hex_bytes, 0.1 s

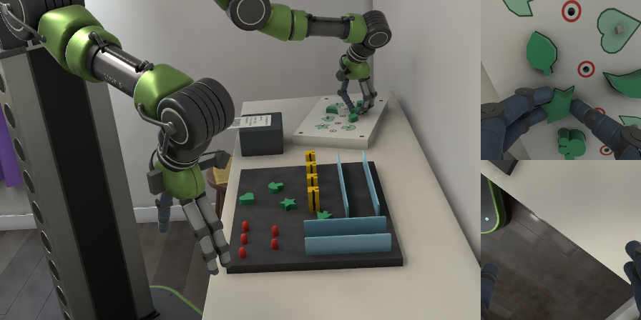R -128 482 756, 0 100 0, 63 0 -78, 126, tips 0 -75 146, 12 74 147, -12 74 147. L 265 610 1572, 3 100 -4, -71 5 71, 18, tips 0 17 144, 12 -16 146, -12 -20 146. Base. Camera 656, -4 42 90, 99 11 0

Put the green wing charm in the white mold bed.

8008008008008008000008008008008008008008008008008087FE7C07FE7EA7D7D238008008008007F28018007F0802800800800
